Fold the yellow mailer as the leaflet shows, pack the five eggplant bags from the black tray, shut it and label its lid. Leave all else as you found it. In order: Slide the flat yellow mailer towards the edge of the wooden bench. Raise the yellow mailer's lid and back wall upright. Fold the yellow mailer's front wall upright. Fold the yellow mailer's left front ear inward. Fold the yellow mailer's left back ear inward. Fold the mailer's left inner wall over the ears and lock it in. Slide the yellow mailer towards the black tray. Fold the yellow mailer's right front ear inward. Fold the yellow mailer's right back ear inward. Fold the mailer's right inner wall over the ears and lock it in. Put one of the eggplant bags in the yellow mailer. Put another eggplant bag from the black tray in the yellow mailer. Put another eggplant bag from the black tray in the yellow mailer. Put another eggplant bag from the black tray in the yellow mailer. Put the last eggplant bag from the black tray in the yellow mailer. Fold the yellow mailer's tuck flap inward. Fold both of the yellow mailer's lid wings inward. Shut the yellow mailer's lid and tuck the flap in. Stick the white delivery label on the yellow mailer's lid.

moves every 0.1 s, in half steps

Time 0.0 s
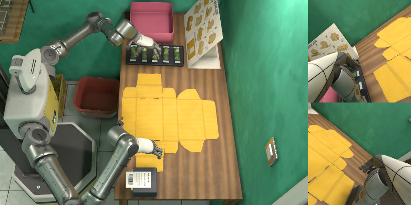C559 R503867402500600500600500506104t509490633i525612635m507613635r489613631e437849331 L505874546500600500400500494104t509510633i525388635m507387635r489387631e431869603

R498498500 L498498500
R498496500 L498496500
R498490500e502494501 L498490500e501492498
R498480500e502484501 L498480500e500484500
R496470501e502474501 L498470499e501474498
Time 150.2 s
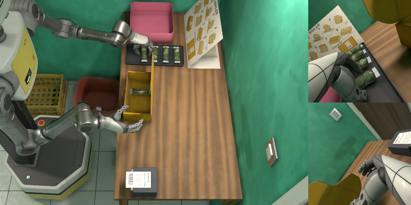C559 R489858447564522574569526432079t511503634i525598636m507598636r488599631e362884421 L501900572510599500401510497042t514478634i525420636m507420636r489420631e386868588

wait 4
L499496496
hold
hold
hold
Lt501497500i500504500m500504500r500503500
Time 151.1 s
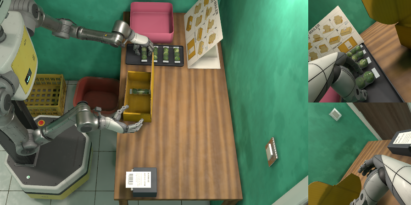C559 R489858447564522574569526432079t511503634i525598636m507598636r488599631e362884421 L501899572510599500401510497042t514478634i525420636m507420636r489420631e386868588

Lt501495500i500506500m500506500r500504500
Li500506500r500504500
Lt501496500i500506500m500506500r500504500
Lt500499500i500506500m500506500r499504500
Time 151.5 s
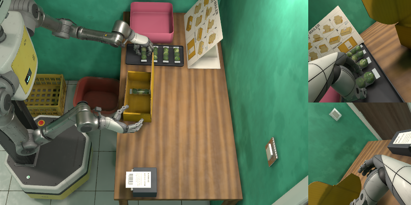C559 R489858447564522574569526432079t511503634i525598636m507598636r488599631e362884421 L501899572510599500401510497032t514475634i525426636m507426636r489424631e386868588

Li499502500m500501500r499505500
Lt500494499i499503499m500500499r500507500
Lt501488498i499504499m500500499
Lt501487497i500505498m500503498r500501500
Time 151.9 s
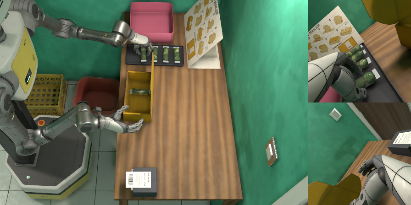C559 R489858447564522574569526432079t511503634i525598636m507598636r488599631e362884421 L501899572510599500401510497030t514474634i525429636m507427635r489429632e386868588

Lt501488497r500502499
L498478499t501488497i499507498m500504499
L498442499t501489498
L496418491500506500500t500489498
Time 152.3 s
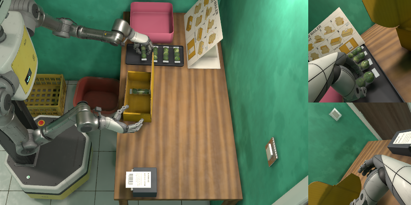C559 R489858447564522574569526432079t511503634i525598636m507598636r488599631e362884421 L501895572510599500401510497027t515472634i525429635m507429635r489429631e387867589

L489420480500516500500t500489498
L484432469500524500500t500489498
L479442460500532500500t500490498
L479454450500538500500t500490498i500506499
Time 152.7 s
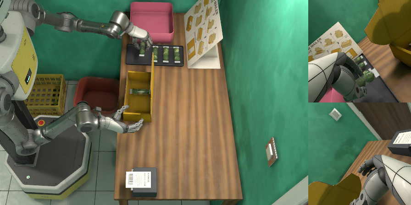C559 R489858447564522574569526432079t511503634i525598636m507598636r488599631e362884421 L499882567510599499401510509026t515471634i524430635m507429635r489429631e389862595

L481466443500540500500t500490498
L484476438500540502500t500490498
L488482435500540502500t500490498
L491486432498540500500t500490497
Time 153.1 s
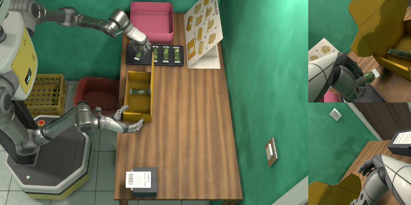C559 R489858447564522574569526432079t511503634i525598636m507598636r488599631e362884421 L495875554509600497409510539026t515471634i525430636m507429635r489429631e393857600

L491492432498540500500t500490497
L492496430500540500500t500490497
L494500427500542500500t499490498
L496500427498542500500t499490498
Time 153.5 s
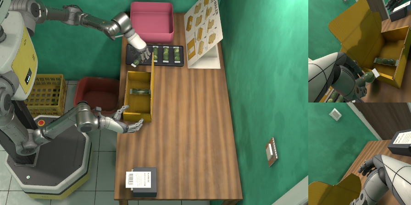C559 R489858447564522574569526432079t511503634i525598636m507598636r488599631e362884421 L494875540508600495423509564026t515471634i525430636m507429635r489429631e399854600

L498500426498540500500t499490498
L496502427500540500500t499490498
L495504425500540500500t499490498
L495502425500540500500t499490498
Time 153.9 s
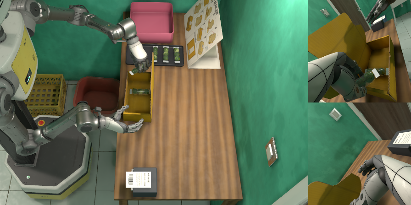C559 R489858447564522574569526432079t511503634i525598636m507598636r488599631e362884421 L494876525506600493445509583026t515472634i525430636m507429635r489429631e409851597

L496502427498540500500t499490498e552494462
L496500429498538500500t499490498
L496500427500538500500t499490498
L496502427500540500500t499490498m500502500
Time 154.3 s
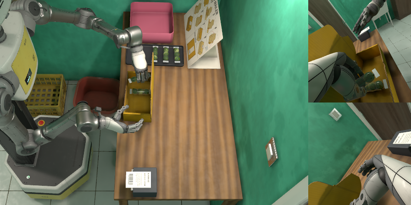C559 R489858447564522574569526432079t511503634i525598636m507598636r488599631e362884421 L494877510504600492470509595026t515472634i525430636m507429635r489429631e419849589

L496502427500540500500t499490497
L496500429500538500500t499490497
L496500427500538502500t499490497
L495500441500532500500t499490497
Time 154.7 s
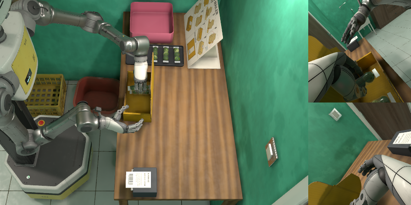C559 R489858447564522574569526432079t511503634i525598636m507598636r488599631e362884421 L494877497501600491494509599026t515471634i525430636m507429635r489429631e431846579

L496498470500516500500t499490497
Lt498490498
R496498501 Lt498490498
Lt498490498
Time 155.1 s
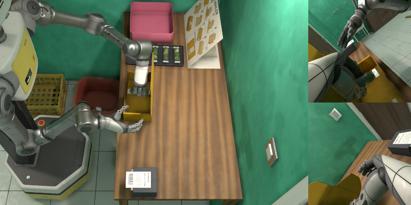C559 R489858446564522574569526432079t511503634i525598636m507598636r488599631e362884421 L494877492500600491505509600026t515472634i525430636m507429635r489429631e433845576

Lt498490497
L500500498t498490497
L500500500t498490497
Lt498490498
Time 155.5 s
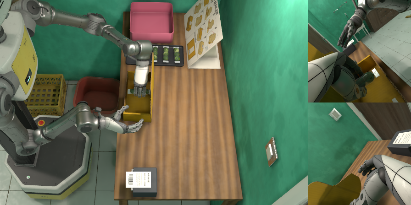C559 R489858446564522574569526432079t511503634i525598636m507598636r488599631e362884421 L494878492500600491504509600026t515472633i525430636m507429635r489429631e433845576

L498498500t498490498
Lt498490498
Lt498490498i500505499
L498504499t498490498
L501534498t498490497
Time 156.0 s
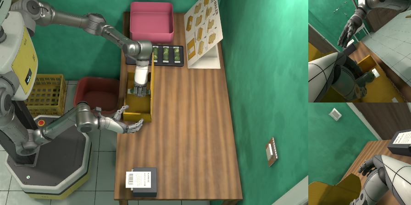C559 R489858446564522574569526432079t511503634i525598636m507598636r488599631e362884421 L494878492500600491504509600026t515472634i526430636m507429635r489429631e433845576

L504564499t498490497
L504578499t498490497
L502574500t498490498
L500562500t498490498
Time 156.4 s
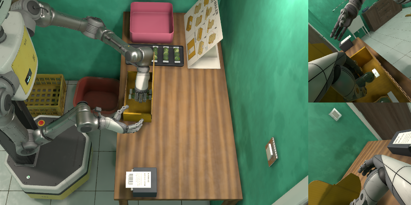C559 R489858446564522574569526432079t511503634i525598636m507598636r488599631e362884421 L495893492499600491504509600026t515472634i526430636m507429635r489429631e431850573

L498548499t498490498
L498526499t498490498
Lt498490498
L498498500t498490498
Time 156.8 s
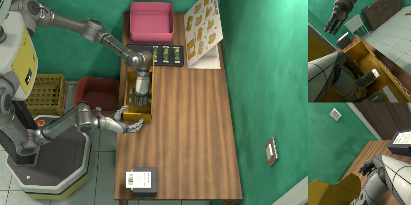C559 R489858446564522574569526432079t511503634i525598636m507598636r488599631e362884421 L495900492500600491504509600026t515472634i526430636m507429635r489429631e429852572

Lt498490497
Lt498490497
Lt497490497
Lt499495499i499502499m500501499r500501500
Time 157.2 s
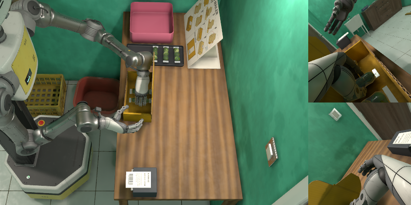C559 R489858446564522574569526432079t511503634i525598636m507598636r488599631e362884421 L495900492500600491504509600026t515472634i526430636m507429635r489429631e429852572

Lt500500501i500501500m500501500r500501500
Lt500501500i500499500m500499500r500499500
hold
Lt500500499i500498500m500498500r500498500
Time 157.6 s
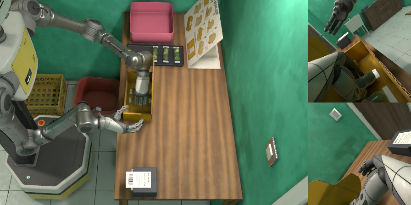C559 R489858446564522574569526432079t511503634i525598636m507598636r488599631e362884421 L495900492500600491504509600030t515474634i526428636m507428635r489428631e429852572

Lm500498500r500498500
Lt499504500i500495500m500495500r500495500
Lt499507500i500492500m500493500r500493500
Lt499506501
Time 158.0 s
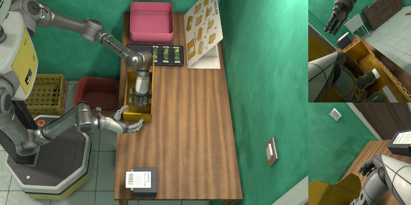C559 R489858446564522574569526432079t511503634i525598636m507598636r488599631e362884421 L495899492500600491504509600040t514479634i526422636m507422635r489422631e429852572

Lt500502500i499496500
Lt500499500
Lr500499500
L498476499
L496438499t500499500i500501500
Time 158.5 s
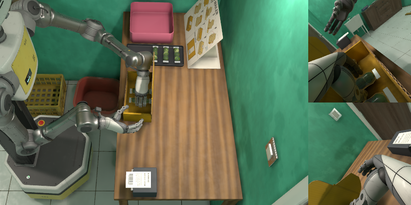C559 R489858446564522574569526432079t511503634i525598636m507598636r488599631e362884421 L495899492500600491504509600043t514479634i525420636m507420635r489420631e429852572

L495412503500498500500m499500500
L495412512500496500500
L497432530500486500500
L497460554500474500500
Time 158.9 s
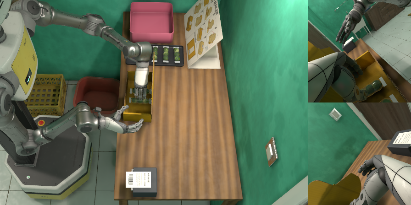C559 R489858446564522574569526432079t511503634i525598636m507598636r488599631e362884421 L495882494501600491500509600042t514478634i525421636m506420635r489420631e431847578

L498482575500466500500e456510553
L498490581498462500500
L500490581498462500500
L500490581500462500500
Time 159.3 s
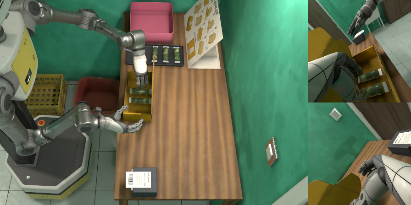C559 R489858447564522574569526432079t511503634i525598636m507598636r488599631e362884421 L494879510503600491474510596042t514478634i525421636m506420635r489420631e420849589

L500490581502462500500
L500492581500462500500
L500492581500462500500
L500490581500462500500
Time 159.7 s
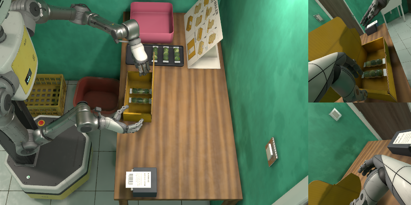C559 R489858447564522574569526432079t511503634i525598636m507598636r488599631e362884421 L495877527505600492449510586042t514478634i525421636m506420635r489420631e409849598

L499490579502460500500
L501492578502460500500e455508520
L505494575500462500500e460510512
L508496572500462500500
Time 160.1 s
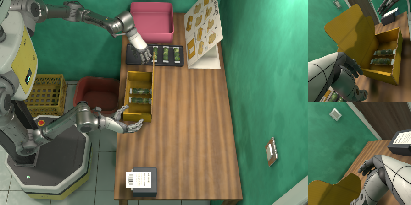C559 R489858447564522574569526432079t511503634i525598636m507598636r488599631e362884421 L495876544507600493427510568042t514478634i525421636m506420635r489420631e399850603

L514498571502462500500
L521502565502462500500
L527506559502462500500
L536512553501460498500
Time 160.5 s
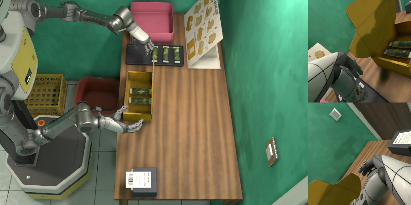C559 R489858447564522574569526432079t511503634i525598636m507598636r488599631e362884421 L498876557508600495413510549042t514478634i525421636m506420635r489420631e395852604

L545518548501460498500
L554524540500462500500
L563526536500462500500
L566528533502462500500
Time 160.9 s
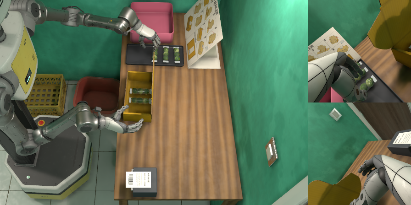C559 R489858447564522574569526432079t511503634i525598636m507598636r488599631e362884421 L510881568509600497402510520042t514478634i525421636m506420635r489420631e399856597

L551522522501470498500
L525510508501484498500
hold
hold
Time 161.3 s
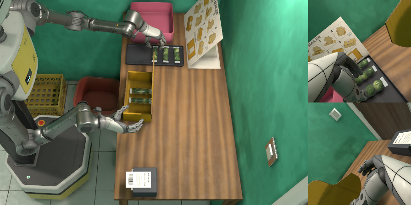C559 R489858447564522574569526432079t511503634i525598636m507598636r488599631e362884421 L517884572510599499401510506042t514478634i525421636m506420635r489420631e403858592

hold
hold
hold
hold
L499496496
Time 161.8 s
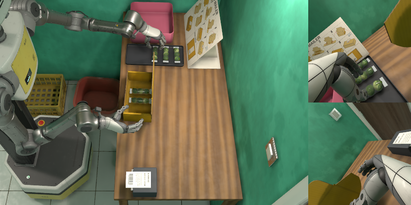C559 R489858447564522574569526432079t511503634i525598636m507598636r488599631e362884421 L517884572510599499401510506042t514478634i525421636m506420635r489420631e403858592

hold
hold
hold
L498532499
L498566499
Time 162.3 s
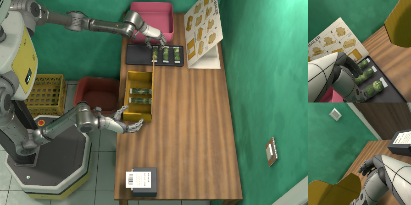C559 R489858447564522574569526432079t511503634i525598636m507598636r488599631e362884421 L517886571511599499401511506042t514478634i525421636m506420635r489420631e403859592

L498578499
L500562498
L498536499
hold
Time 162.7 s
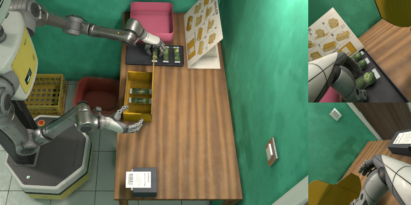C559 R489858447564522574569526432079t511503634i525598636m507598636r488599631e362884421 L517899571510599499401510506042t514478634i525421636m506420635r489420631e401862588

hold
hold
hold
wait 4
Lt500497500i500505500m500504500r500504500
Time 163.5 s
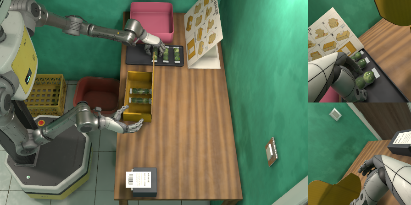C559 R489858447564522574569526432079t511503634i525598636m507598636r488599631e362884421 L517900571510599499401510506042t514478634i525421636m506420635r489420631e401862588

Lt501496500i500507500m500505500r500505500
Lt501496500m500505500r500505500
Lt501496500i500507499m500505500r500505500
Lt500501500i500502499m500505500r500505500
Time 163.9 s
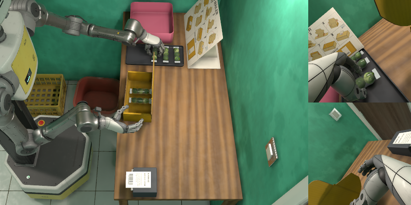C559 R489858447564522574569526432079t511503634i525598636m507598636r488599631e362884421 L517900571510599499401510506032t514475634i525428636m506426636r489426631e401862588

Lm500505500r500505500
Lt500497500i500502500m501500500r500506500
Lt501491498i500504499m500500499
Lt501486498i499506499m500500499r500501500
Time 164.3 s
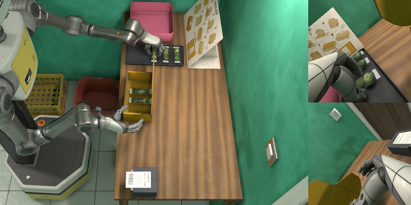C559 R489858447564522574569526432079t511503634i525598636m507598636r488599631e362884421 L517899571510599499401510506030t514475634i525429635m506428635r489430632e401862588

Lt501486497i499506498m500502499r500502499
L496478499t501487497i499507498m500503499
L495440497t501489497
L486416493500506500500t500490498
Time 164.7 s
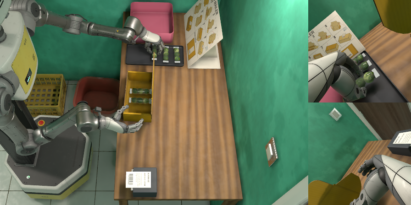C559 R489858447564522574569526432079t511503634i525598636m507598636r488599631e362884421 L516892571511599499401511506027t515472634i525430635m506429635r488430632e401861589

L469418483500514500500t500490498
L449434472500526498500t500490498
L433446463498534499500t500490498
L427456455498540499500t500490498
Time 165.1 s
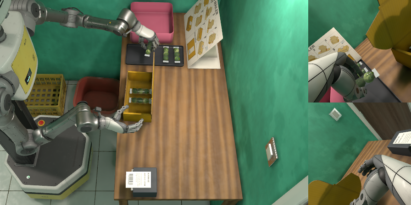C559 R489858447564522574569526432079t511503634i525598636m507598636r488599631e362884421 L506880565511599497404512525026t515472634i525430635m506429635r488430631e397857597

L432464445498542499500t500491498
L446472433498542499500t500491498
L460480424496542499500t500491498
L471488417496542501500t500491498
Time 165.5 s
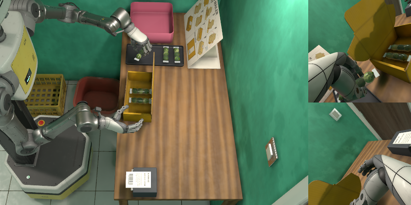C559 R489858447564522574569526432079t511503634i525598636m507598636r488599631e362884421 L496875551511599492415514551026t515472634i525430635m506429635r488430631e393853603

L479492410496542499500t500491498e531494490
L484496405496542499500t499491498e541498481
L489500402498542499500t499491498e547500476
L493502399498542499500t499491498e554498470
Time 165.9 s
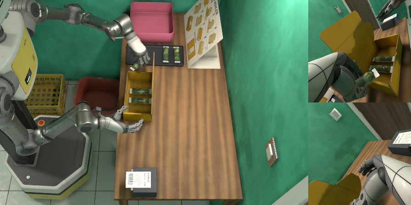C559 R489858447564522574569526432079t511503634i525598636m507598636r488599631e362884421 L494875535509599488431515571026t515472634i525430635m506429635r488430631e400853601

L495502398496542499500t499491498e557498465
L495502398496542499500t499491498e558496460
L495502398497542497500t499491498e559496454
L495502400497542497500t499491498i500506499e561496449
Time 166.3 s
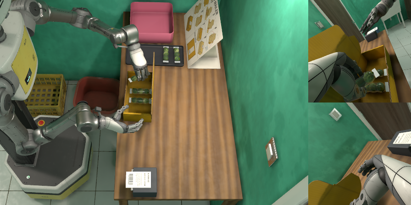C559 R489858447564522574569526432079t511503634i525598636m507598636r488599631e362884421 L494876511506598484459517589026t515472634i525430635m506429635r488430631e412852593

L495502400498540499500t499491498
L495502398496540499500t499491498
L495502398495540497500t499491498
L493502401497540497500t499491498
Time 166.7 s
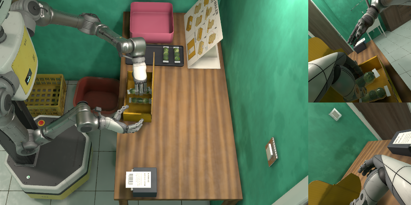C559 R489858447564522574569526432079t511503634i525598636m507598636r488599631e362884421 L494877491502598480486520597026t515472634i525430635m506429635r488430631e425851581

L493502401498540499500t499491498
L496500420498532499500t499491498
L498498459t499491498
L498498492500504498500t499491498
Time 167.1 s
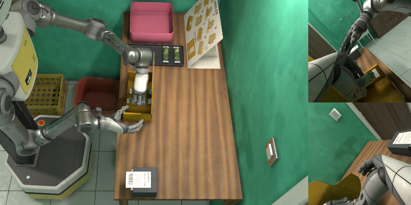C559 R489859446564522574569526432079t511503634i525598636m507598636r488599631e362884421 L493878477499598479504521598026t515472634i525430635m506430635r488430631e434848570

Lt498491498
Lt498491498
L500516500t498491498
L501550498t498491498
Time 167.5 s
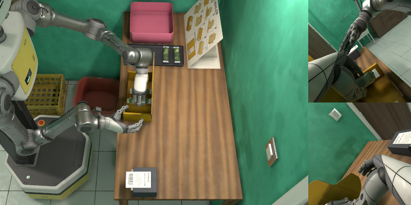C559 R489858447564522574569526432079t511503634i525598636m507598636r488599631e362884421 L493879478500598479504521598026t515472634i525430635m506430635r488430631e434848570

L504576499t498491498
L504578499t498491498
L502568501t498489498i499507499m500502500
L498556500t498489498
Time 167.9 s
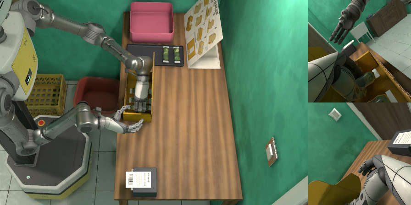C559 R489858446564522574569526432079t511503634i525598636m507598636r488599631e362884421 L494896478499598479504521598026t515472634i525431636m506430635r488430631e431853567

L498536500t498489498i499507498
L498516499t498489498
Lt498489497
Lt498489497
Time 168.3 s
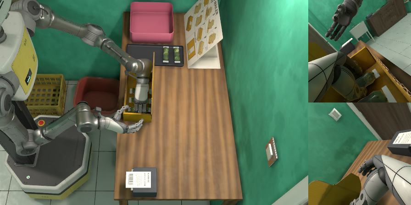C559 R489858446564522574569526432079t511503634i525598636m507598636r488599631e362884421 L494899478500598479504521598026t515472634i525431635m506430635r488430631e430854566

Lt498489497
Lt499495499i500503499m500501500
L498498500t500500501i500501500m500501500r500501500
Lt500501500i500499500m500499500r500499500
hold
